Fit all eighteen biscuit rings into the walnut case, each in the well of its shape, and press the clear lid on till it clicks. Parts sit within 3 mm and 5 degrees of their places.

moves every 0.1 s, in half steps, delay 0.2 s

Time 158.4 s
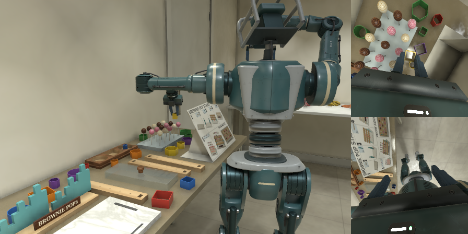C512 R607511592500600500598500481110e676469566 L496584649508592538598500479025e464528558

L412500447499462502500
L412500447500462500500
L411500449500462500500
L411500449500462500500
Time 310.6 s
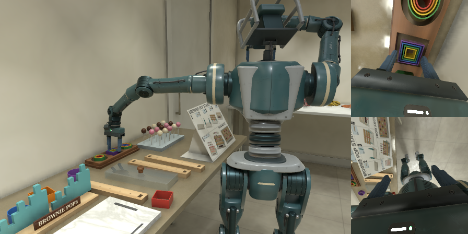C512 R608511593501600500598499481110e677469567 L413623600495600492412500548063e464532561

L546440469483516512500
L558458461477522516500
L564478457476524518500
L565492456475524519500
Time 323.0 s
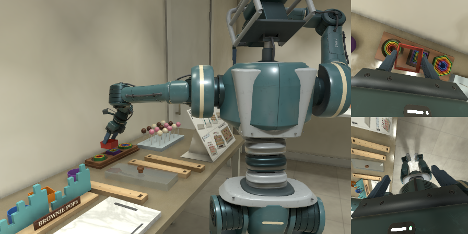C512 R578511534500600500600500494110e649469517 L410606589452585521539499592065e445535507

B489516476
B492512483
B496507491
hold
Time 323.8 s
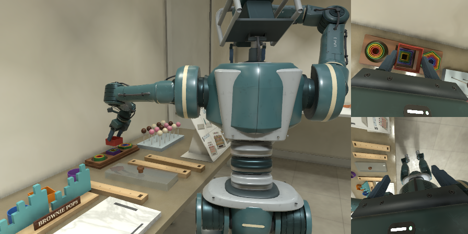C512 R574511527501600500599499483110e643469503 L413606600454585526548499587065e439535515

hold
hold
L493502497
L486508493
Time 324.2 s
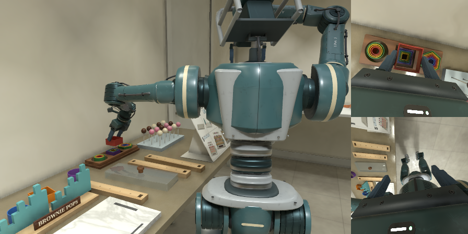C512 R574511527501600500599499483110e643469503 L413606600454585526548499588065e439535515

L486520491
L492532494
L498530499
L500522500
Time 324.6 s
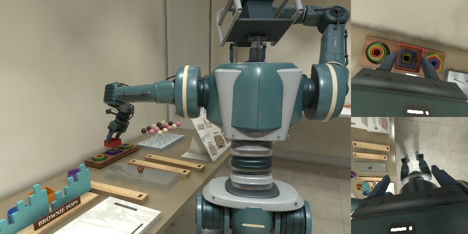C512 R574511527501600500599499483110e643469503 L411609599454585526548499588065e439535515

hold
hold
L500500500
hold
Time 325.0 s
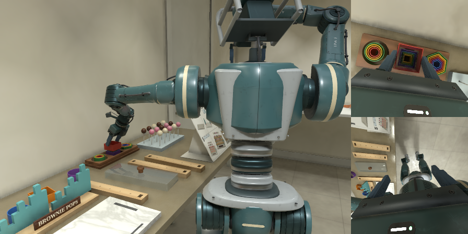C512 R574511527501600500599499483110e643469503 L411613599454585526548499588065e440537516

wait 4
L502502501
L502506501
L500510500
L500512500
L500512500
L500510500
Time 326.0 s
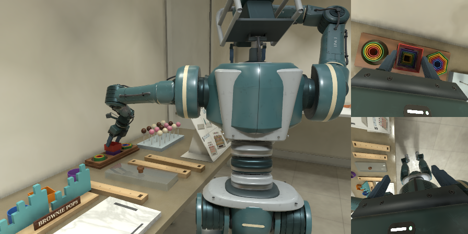C512 R574511527501600500599499483110e643469503 L411614599454585526548499588065e440537516

L501510498
L501512498
L500512500
L500512500
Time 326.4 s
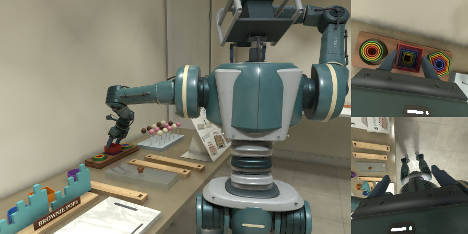C512 R574511527501600500599499483110e643469503 L411617599454585526548499588065e441538517

L500510500
L500510500
L500510500
L500512500
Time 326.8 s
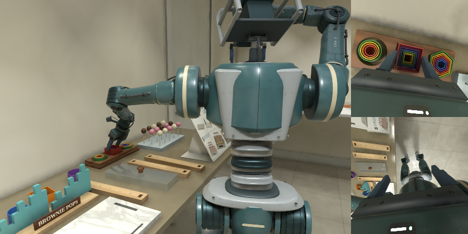C512 R574511527501600500599499483110e643469503 L411619599454585526548499588065e441539517

L500512500
L500512500
L502512501
L502510501
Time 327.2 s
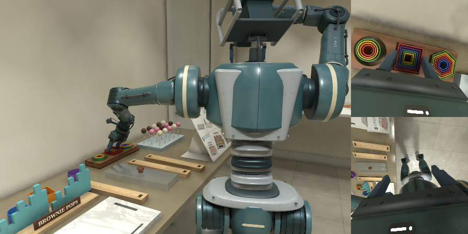C512 R574511527501600500599499483110e643469503 L411621599454585526548499588065e442540518

L500508500
L498506499
hold
L500504500500500500500
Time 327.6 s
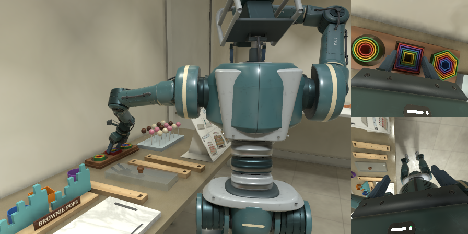C512 R574511527500600500599499483110e643469503 L411623599454585526548499588065e443541519

hold
hold
L500500500
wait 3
L500502500500500500510
L500502500500500500508
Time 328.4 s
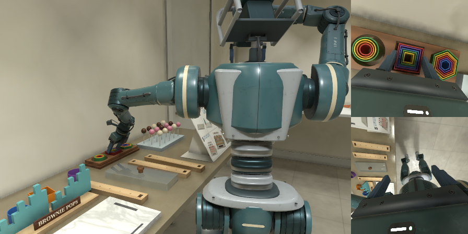C512 R574511527501600500599499483110e643469503 L411623599454585526548499588065e442541519

hold
hold
L500494500
L499480497500498500500
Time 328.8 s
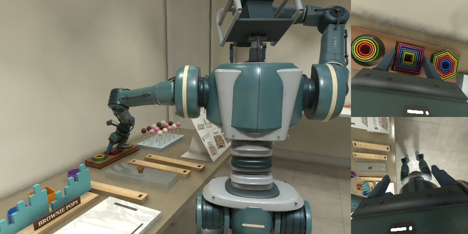C512 R574511527501600500599499483110e643469503 L411624599454585526548499588073e443541519

L495466487500494500506
L487456461500484500500
L479456432500474500500
L469472410500466500500
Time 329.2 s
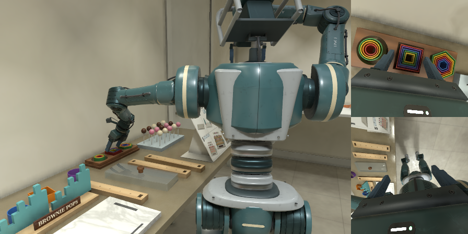C512 R574511527501600500599499483110e643469503 L411619597454585525546499589079e441539517

L467488401500462500500
L465498395500460500500
L465500395500458500500
L466502393498458499500
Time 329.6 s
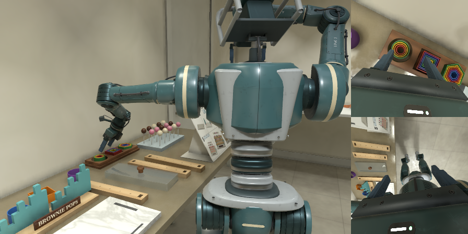C512 R574511527501600500599499483110e643469503 L405613579449585513523499597079e435535506

L467502396498460499500
L467502396500460500500
L465500395500460500500
L466500393498460499500
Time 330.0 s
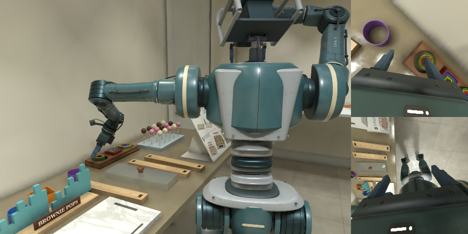C512 R574511527501600500599499483110e643469503 L398614557447585498494499600079e431531494

L465500395498460499500e494486451
L467500396498458499500e496486452
L467500396500458500500e498488453
L467500396500460500500
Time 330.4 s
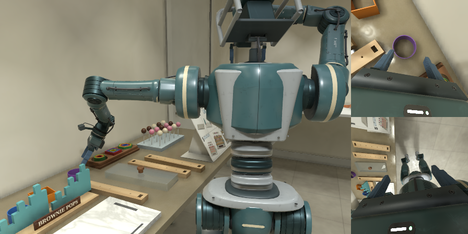C512 R574511527500600500599500483110e643470503 L391614535450585482465499594079e430527484

L466500393500460500500
L465498395498460499500
L465500395498460499500
L467500396500460500500e503494466
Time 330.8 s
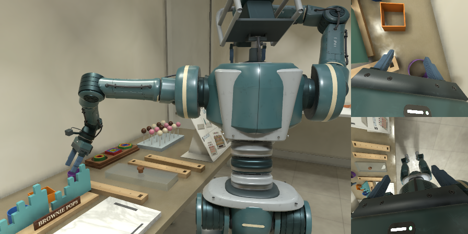C512 R574511527501600500599499483110e643469503 L384613513458585469439499579079e430524475

L467500396500458500500e505496467
L467500396500458500500e504498473
L465500395498460499500e504502478
L467498396500460500500
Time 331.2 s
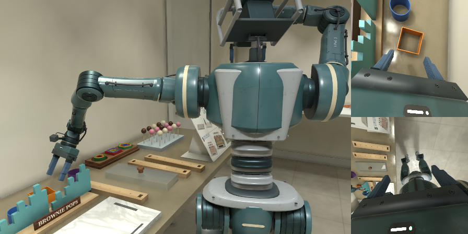C512 R574511527500600500599500483110e643469503 L377614491469585458419499558079e431522468

L467500396500460500500
L466500398500462500500
L469504406500464500500e500526496
L474510419500468500500e496536503
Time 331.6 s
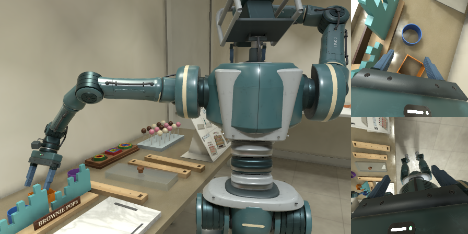C512 R574511527500600500599500483110e643469503 L371614469483585451405500532079e431523464

Re500500500 L480516440500476500500e498540508
L486518465499486502500
L494516484
L498508495498498499500
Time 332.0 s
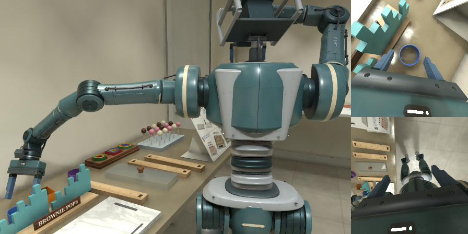C512 R574511527500600500599500483110e643469503 L366616454494586449401500512079e431529465

hold
L500500500500500500500
hold
hold
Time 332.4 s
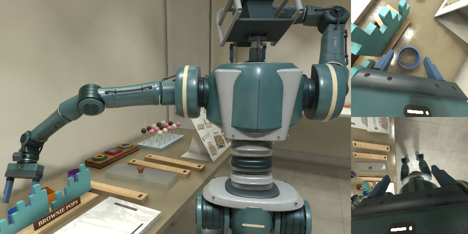C512 R574511527500600500599500483110e643469503 L365618453495585448401500510079e431533466

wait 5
L498506499
L496512500
L495520502
L497524501
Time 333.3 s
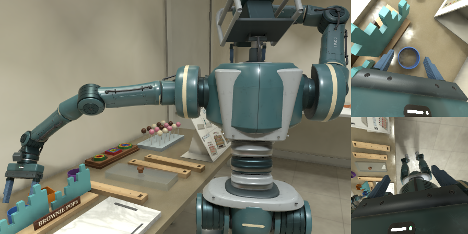C512 R574511527501600500599499483110e643469503 L365618453494585448401500511079e431533466

L498524499
L500520500
L500516500
L500510500
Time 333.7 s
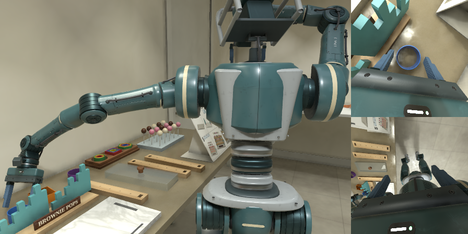C512 R574511527501600500599499483110e643469503 L365623453495585448401500511079e432541465

hold
hold
hold
L500500500500500500485
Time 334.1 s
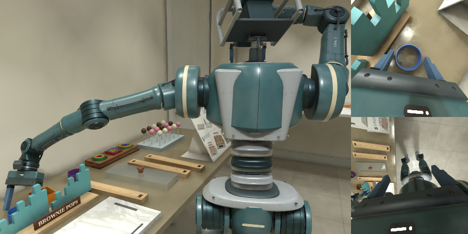C512 R574511527500600500599499483110e643469503 L365625453495585448401500510079e433545464

hold
hold
hold
hold
L500500500500500500497
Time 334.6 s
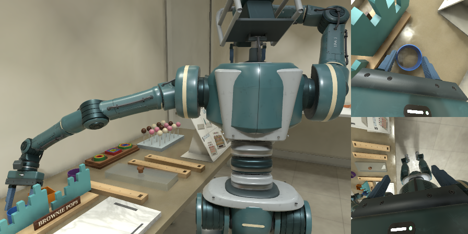C512 R574511527501600500599499483110e643469503 L365625453495585448401500510066e433545464

L500492500
L502480501e502490481
L500462513500502500500e501478478
L497446534500506500500
L500444560500512500500
L508454581500520500500
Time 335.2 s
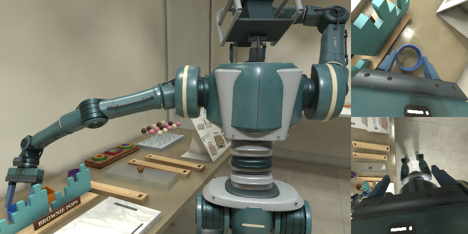C512 R574511527501600500599499483110e643469503 L365621453494585448401500511066e433542462

L517470594500526500500
L525486602500532500500
L531496603500536500500
L531500603500536500500
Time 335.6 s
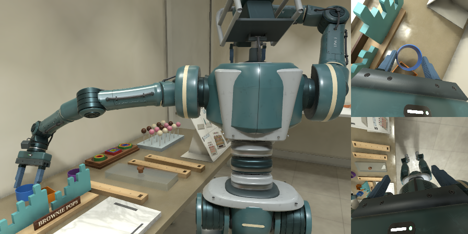C512 R574511527501600500599499483110e643469503 L366611469487585449403500524066e432533462

L532502601501536498500e496498522
L533502604501536498500e496502527
L533500604500536500500e496502531
L533500604500538500500
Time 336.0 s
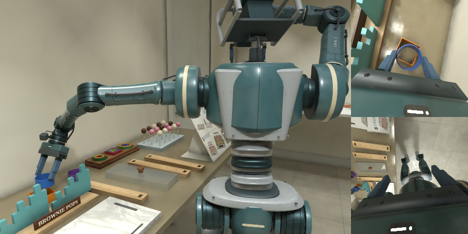C512 R574511527501600500599499483110e643469503 L372611490475585454412500548066e431530466

L535500605500538500500
L535500605500536500500
L532500606500536500500
L532500606503538499500
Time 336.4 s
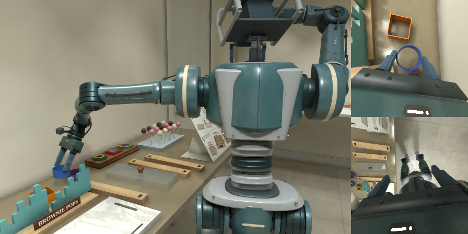C512 R574511527501600500599499483110e643469503 L378611509465585461426500567066e430530473

L533500604503538499500
L533500604500538500500
L534498607500536500500
L534500607500536500500
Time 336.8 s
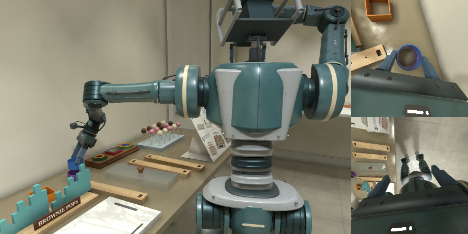C512 R574511527501600500599499483110e643469503 L386611534455585474449499586066e430530484

L533500604502536501500
L532500601502538501500
L531502594500534500500
L526504581500528500500
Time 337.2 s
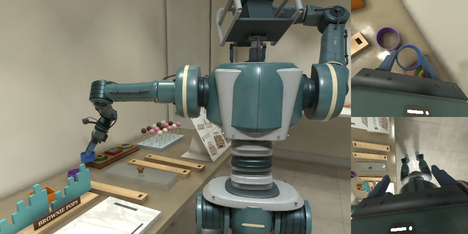C512 R574511527501600500599499483110e643469503 L393611556450585487474499596066e432531497

Re498500499 L518506560500522500500e515500543
L511510538502514501500
L506508520502508501500
L502506505
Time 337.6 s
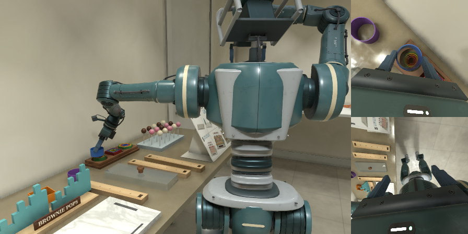C512 R574511527501600500599499483110e643469503 L398612573448585497494500600066e435532507

hold
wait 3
L500502500
L501504503
L501508503497500501500
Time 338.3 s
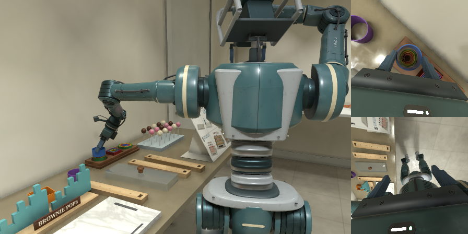C512 R574511527501600500599499483110e643469502 L399613575448585500498499600066e436532509

L502510501
L500510500
L500510500
L500510500
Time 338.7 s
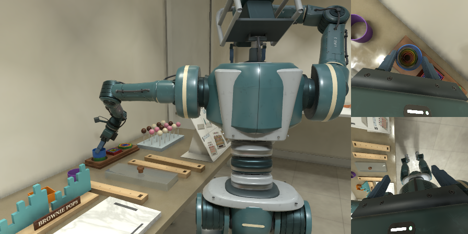C512 R574511527501600500599499483110e643469502 L399615576447585499498500600066e437532511

L500512500
L501512498
L499512497
L498510499
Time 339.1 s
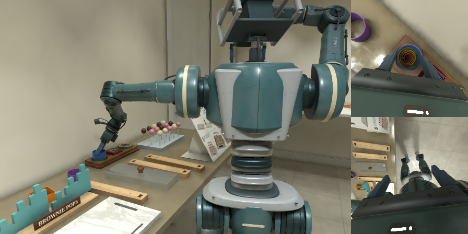C512 R574511527501600500599499483110e643469502 L399617576447585499498500600066e438533512

L500510500
L500512500
L500512500
L500512500
